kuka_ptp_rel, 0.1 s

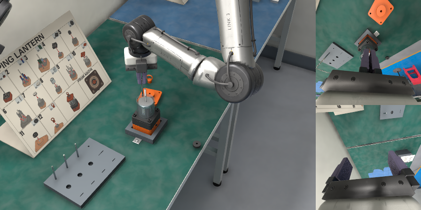R joints 47 16 -37 86 41 -115 38, 576 -150 358, 0 0 -100, 0 100 0, 94. L joints 29 28 -99 130 24 -98 135, 147 60 182, 1 0 -100, -55 83 0, 4. Torso joints 587. Base. Camera 1008 584 1046, -63 -34 -70, -47 88 -1

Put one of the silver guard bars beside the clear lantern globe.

L: PTP_REL {A1 -0.38, A2 -0.12, A3 -0.15, A4 -1.14, A5 -0.47, A6 0.93, A7 -0.31}
L: GRIP(0.0)
